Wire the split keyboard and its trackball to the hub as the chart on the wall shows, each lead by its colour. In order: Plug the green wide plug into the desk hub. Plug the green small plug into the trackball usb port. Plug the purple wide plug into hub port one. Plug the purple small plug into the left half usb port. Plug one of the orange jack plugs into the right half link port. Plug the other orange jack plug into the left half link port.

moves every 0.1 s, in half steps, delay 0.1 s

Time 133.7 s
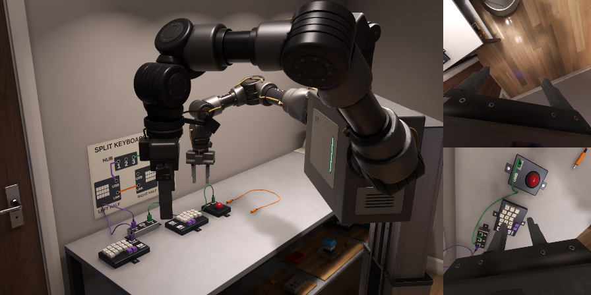C518 R483663650498599488599500484042e539572674 L479581429500600500508500400110e541509415

R578538594458544516500
R575546591460542518500
R568558585464540519500
R561566581470536519500
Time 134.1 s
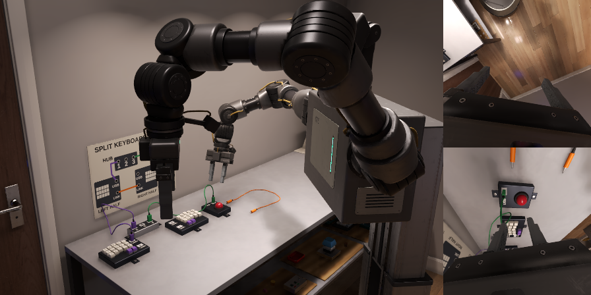C518 R500671671479590461588500453042e570578684 L479581429500600500508500400110e541509415

R548568567477530517500
R539564554481524516500
R527556538486518513500
R522550527491512510500
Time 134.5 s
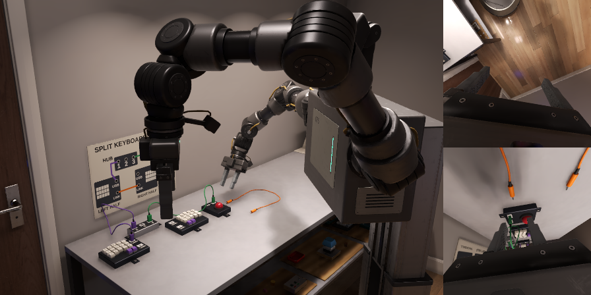C518 R509684684462580453577500436042e572580684 L479581429500600500508500400110e541509415

R511538513495508505500
R506526502e481524493
Re494514498
hold
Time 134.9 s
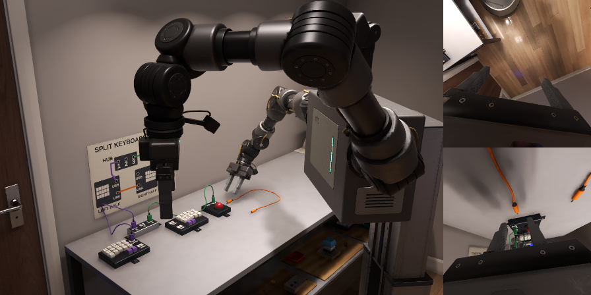C518 R511690687457577452574500433042e567584683 L479581429500600500508500400110e541509415

R499500498499500502500
hold
hold
hold
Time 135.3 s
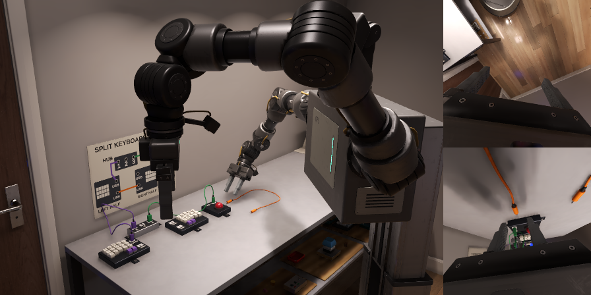C518 R511690686457576452574500433042e567585683 L479581429500600500508500400110e541509415

hold
hold
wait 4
R499506498500500500495
R497514497500500500485
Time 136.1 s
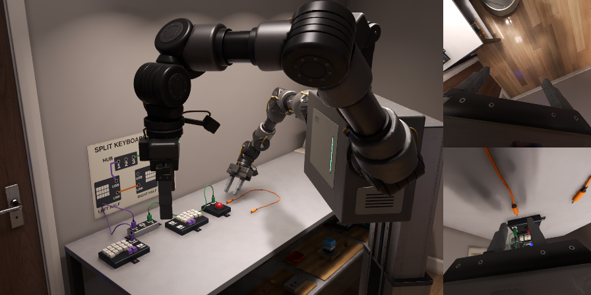C518 R511691686457576452574500433042e567585683 L479581429500600500508500400110e541509415

R495526495500502500500
R493536494e486534492
R495538495
R499532496
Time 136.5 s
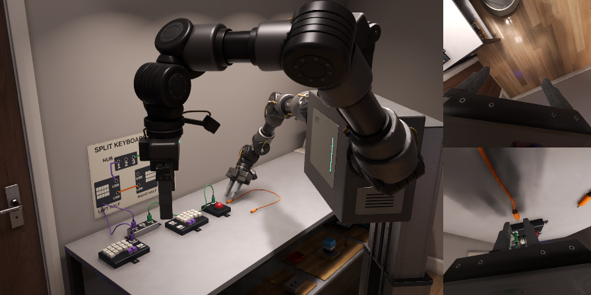C518 R510696685456576452574500432027e564589682 L479581429500600500508500400110e541509415

R499520498
R501512498
hold
hold
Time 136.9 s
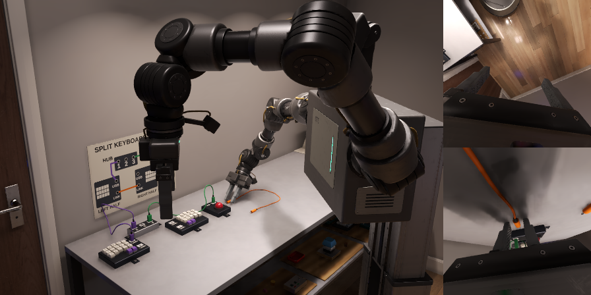C518 R510700685456576452574500432027e563594680 L479581429500600500508500400110e541509415

hold
R500500500500500500473
hold
hold
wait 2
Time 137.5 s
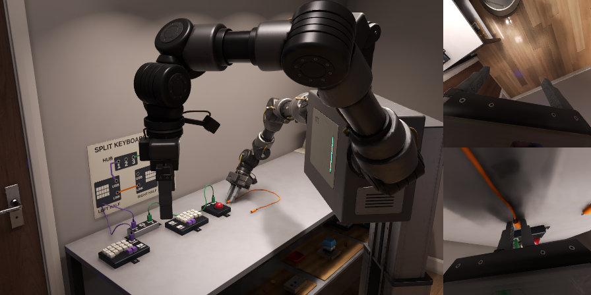C518 R510700685456576452574500432010e563594680 L479581429500600500508500400110e541509415

hold
R500492500
R500478500
R499464502
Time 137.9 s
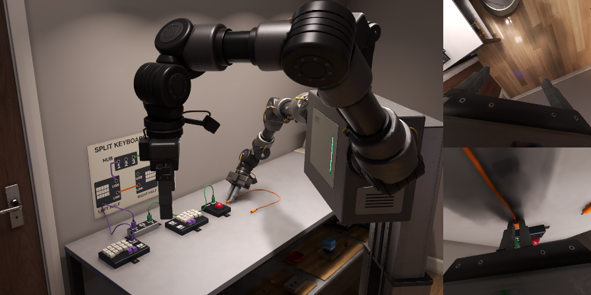C518 R510699685456576452574500432011e563594681 L479581429500600500508500400110e541509415

R500460500
R500468500
R501484498
hold
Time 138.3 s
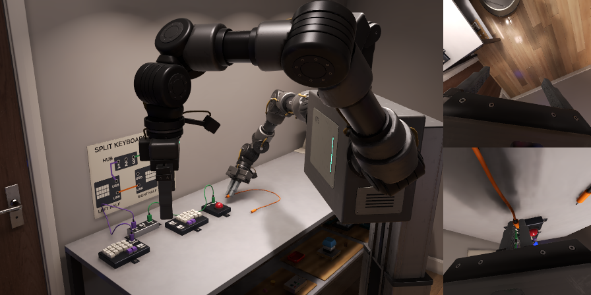C518 R510693685456576453574500432011e566587683 L479581429500600500508500400110e541509415

hold
hold
R500494494502500499500
R502490484505498497500
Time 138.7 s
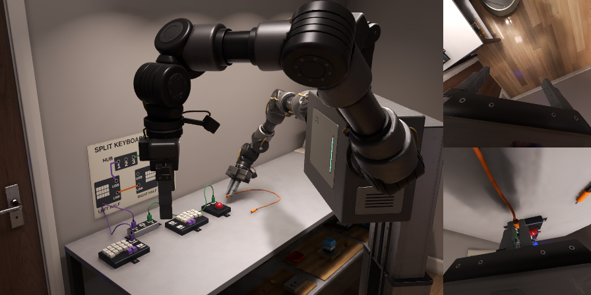C518 R510693685457577453574500432011e567586683 L479581429500600500508500400110e541509415

R504484468508494492500
R505482452512490487500
R504476433519486482500
R506472417524482480500
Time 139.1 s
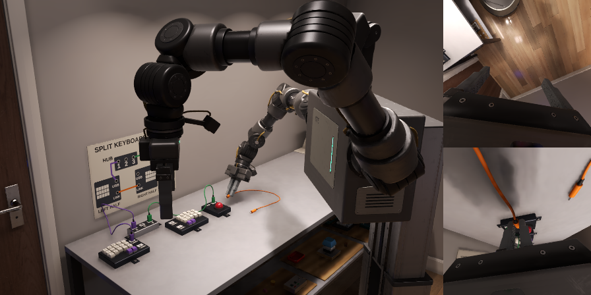C518 R511690678463582456576500435011e570581684 L479581429500600500508500400110e541509415

R504470402531478477500
R502470393536474474500
R494472391541472472500
R485476393543472472500
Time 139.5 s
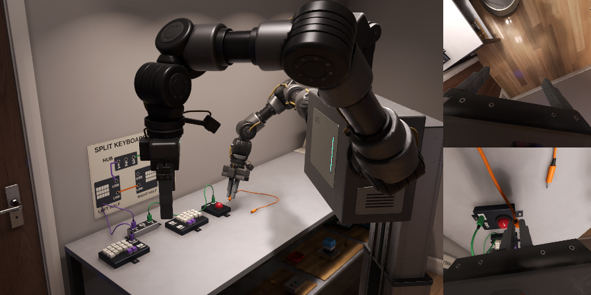C518 R512683656484595474586501450011e570578684 L479581429500600500508500400110e541509415

R474480398546470475500e363528469
R461484405550470476500
R446488415553470479500e293520413
R435492420555470482500e275502373
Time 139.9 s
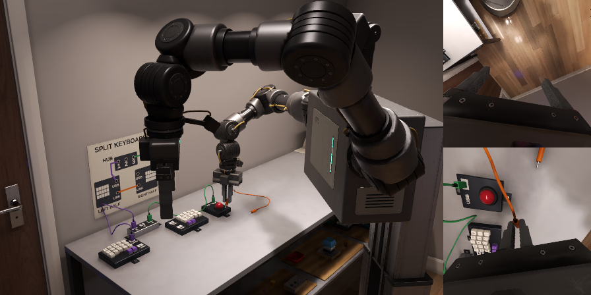C518 R507680640500600500594500466011e550582679 L479581429500600500508500400110e541509415

R419494431557468486500e278484339
R405496443559468489500e297474307
R398502456558470491500e333474291
R390504464557472495500e365482277
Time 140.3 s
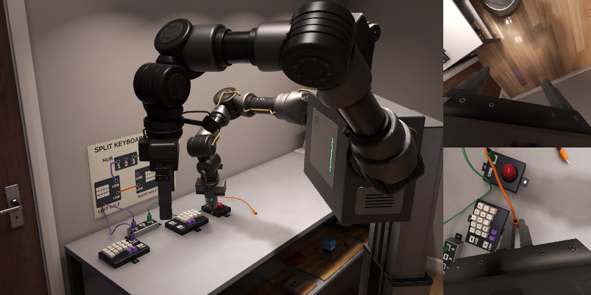C518 R489680627504591542599500489011e502579640 L479581429500600500508500400110e541509415

R389512472552472499500e405508290
R392516477547474502500e442536317
R410522482539478502500
R427524487531482502500
